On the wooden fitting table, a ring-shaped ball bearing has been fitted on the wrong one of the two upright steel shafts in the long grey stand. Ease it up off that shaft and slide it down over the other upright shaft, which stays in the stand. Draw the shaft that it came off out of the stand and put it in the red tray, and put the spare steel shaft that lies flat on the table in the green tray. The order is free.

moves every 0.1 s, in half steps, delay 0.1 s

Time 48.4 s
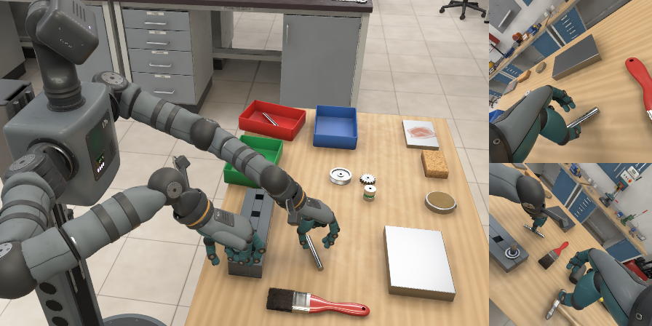C536 R494672412499600501600500508048t515515624i524578625m506579625r490540566l479539559e415633372 L543711461501600500402501482036t515479624i524428625m506428625r490460566l479461560e475663510

L498526506e499494489
L499530504t500498500i500502500m500502500e500492492
L499522504t500496500i500504500m500504500e499496491
L497514503t500496500m500504500e496502492
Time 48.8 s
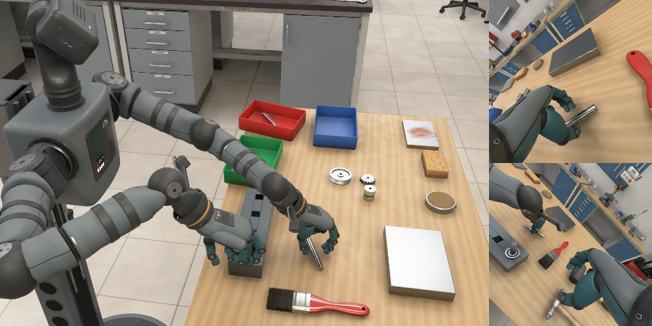C536 R494672412499600501600501508048t515515624i524578625m506579625r490540566l479539559e415633372 L543717461500600500402500481032t515477624i524430625m506430625r490460566l479461560e475662509

Lt500499500i500499500m499500500e499498491
Lt500493499i500502499m500502499r500500499l500500499
Lt501487497i499506499m500506498r500500497l501500497
Lt501483496i499508499m500508498
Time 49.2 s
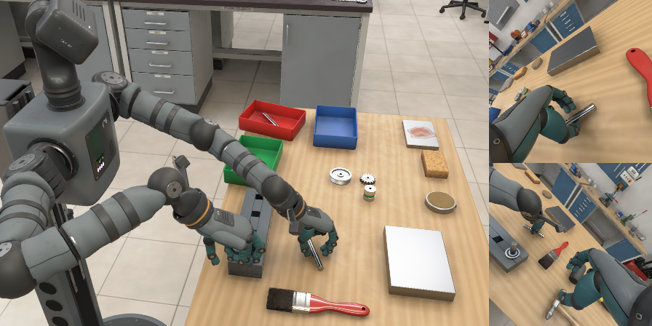C536 R494672412500600501600500508048t515515624i524578625m506579625r490540566l479539559e415633372 L543717461500600500402500481025t515472623i524432624m506432624r490460565l479461559e475662509

Li499506499r500500497l501500497
Lt501491498i500506499m500506499r500500497
Li500507499r500500497l500500498
Lt501491497i499507498m500507498r500500497l500500498
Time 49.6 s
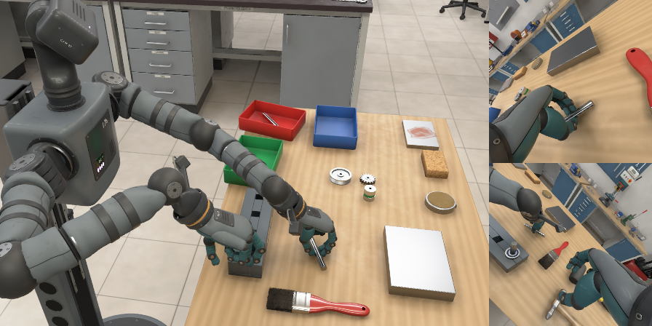C536 R494672412499600501600500508048t515515624i524578625m506579625r490540566l479539559e415633372 L543717461500600500402500481011t516463622i523437625m506437624r490460561l479461555e475662509

Lt501489497i499508498l500499498
Lm499507498r500499497l500499498
Lt501488496l500499498
Lt501487495i499508498m499507498l500499498
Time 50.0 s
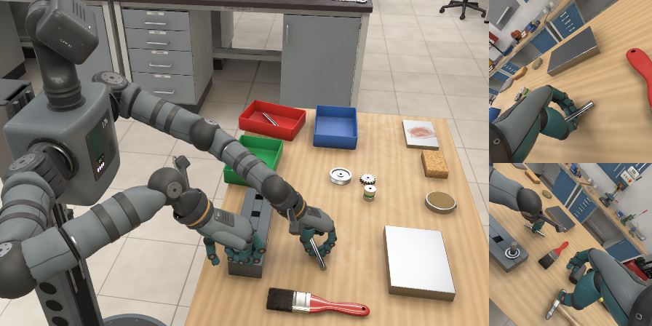C536 R494672412499600501600500508048t515515624i524578625m506579625r490540566l479539559e415633372 L543717461500600500402500481011t516464623i523438625m506438624r490460558l479460553e475662509

Lr500499499
hold
hold
Lm500508497r499499499l500499499
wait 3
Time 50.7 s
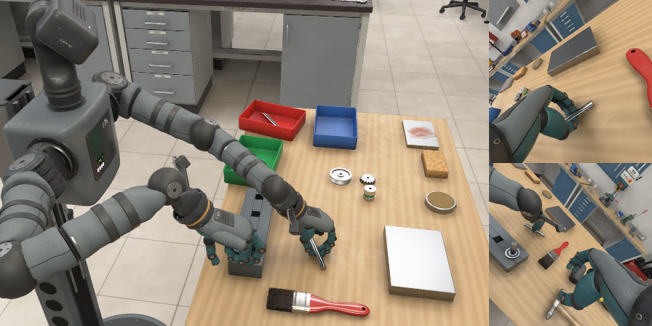C536 R494672412499600501600500508048t515515624i524578625m506579625r490540566l479539559e415633372 L543717461500600500402500481010t516464623i523438625m506438624r490458556l478458551e475662509

L495496503
L495492503
L497478503
L499462504
L496438505
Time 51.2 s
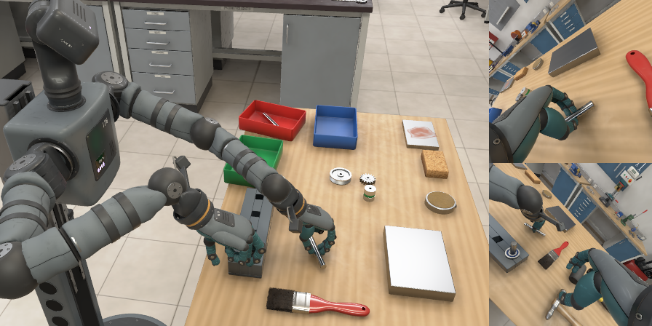C536 R494672412499600501600501508048t515515624i524578625m506579625r490540566l479539559e415633372 L543714461500600500402500481010t516464623i523438625m506439624r490458556l478458551e475662509

L495420511500502500500e512462521
L485426533500510500500
L475442559500518500500
L465460579499526502500
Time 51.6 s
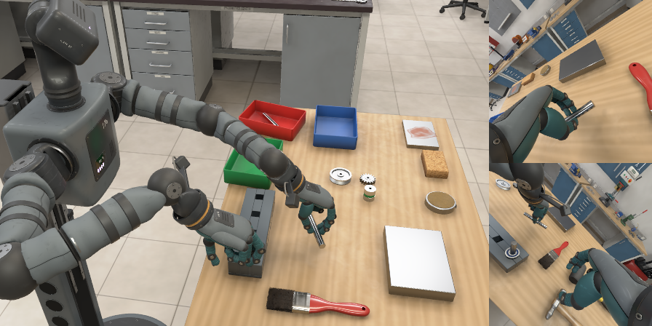C536 R494672412499600501600500508048t515515624i524578625m506579625r490540566l479539559e415633372 L541700465500600500401500486010t516464623i523439625m506439624r490458556l478458551e478656517

L457476598499534502500
L453490609500538500500e473510640
L453496611500540500500e460500634
L451500610499540502500
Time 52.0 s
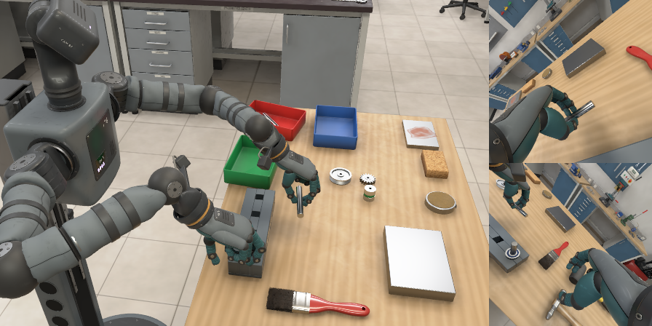C536 R494672413499600501600500508048t515515624i524578625m506579625r490540566l479539559e415633372 L531695490501600500401501515010t516464623i523439625m506439624r490458556l478458551e474657553

L451500610499540502500
L453500609499540502500
L453500609499540502500
L453502609500538500500
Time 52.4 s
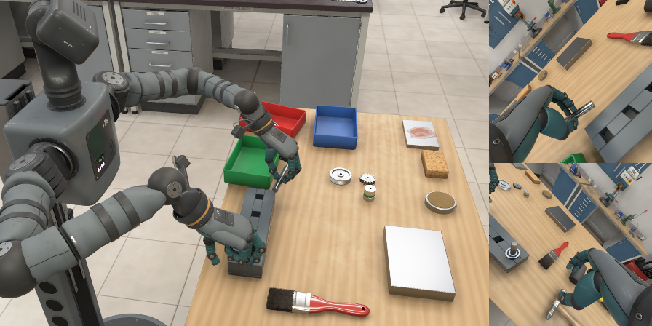C536 R494672413499600501600500508048t515515624i524578625m506579625r490540566l479539559e415633372 L521695514500600500410500544010t516464623i523439625m506439624r490458556l478458551e457655577

L453502609500538500500
L453506609500538500500
L454510607500538500500
L457514598500536500500
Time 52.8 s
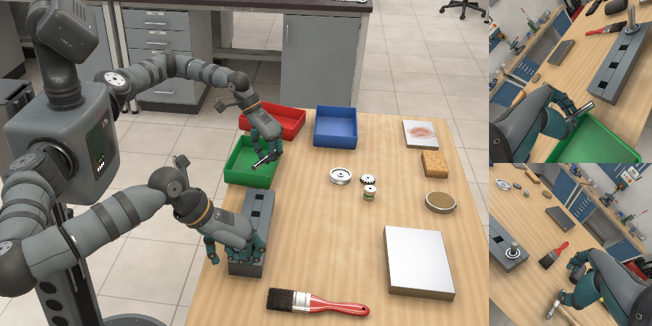C536 R494672413499600501600500508048t515515624i524578625m506579625r490540566l479539559e415633372 L512697538500600500426500568010t516464623i523439625m506439624r490458556l478458551e438648590

L463516585500532500500
L472514564500524500500
L479508540500516500500
L488504519500510500500
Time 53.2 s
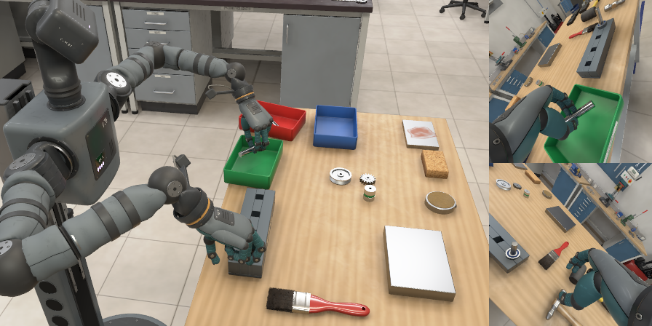C536 R494672413499600501600501508048t515515624i524578625m506579625r490540566l479539559e415633372 L506700552501600499439501579010t516464623i523439625m506439624r490458556l478458551e431645593

L494500506
hold
hold
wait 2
L497500497
